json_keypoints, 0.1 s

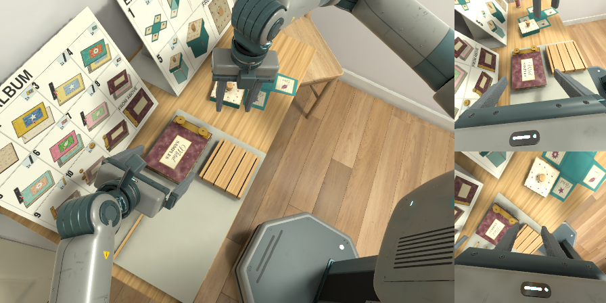R 554 -115 147, 0 1 -100, -82 -57 -1, 60. L 618 87 91, 4 -72 -70, -100 -6 0, 128. Base. Camera 433 277 732, 11 -42 -90, -86 -50 13
{"right": {"points": [554.0, -115.3, 267.2, 587.5, -91.8, 147.5, 521.4, -137.3, 147.0]}, "left": {"points": [613.2, 173.4, 174.6, 544.5, 83.0, 91.0, 692.2, 91.5, 91.4]}, "base": [0.0, 0.0, 0.000]}

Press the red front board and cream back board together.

{"right": {"points": [554.4, -115.0, 267.5, 587.4, -91.8, 147.5, 521.3, -137.4, 147.4]}, "left": {"points": [604.0, 194.1, 204.7, 534.8, 103.7, 121.4, 682.6, 111.8, 121.4]}, "base": [0.0, 0.1, 0.000]}
